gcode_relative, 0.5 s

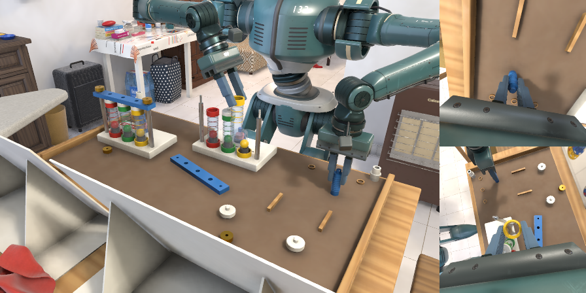R 454 51 215, 3 50 -87, 100 -5 1, 34. L 416 312 61, 0 0 -100, 0 -100 0, 18. Base. Camera 1152 466 526, -73 -49 -48, -55 83 0

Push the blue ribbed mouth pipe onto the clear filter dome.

T1 G91 G1 X-37.1 Y-0.2 Z3.0 A-0.2 B0.1 C2.2 S0.0
T2 G91 G1 X0.0 Y0.0 Z0.0 A0.0 B0.0 C0.0 S0.1
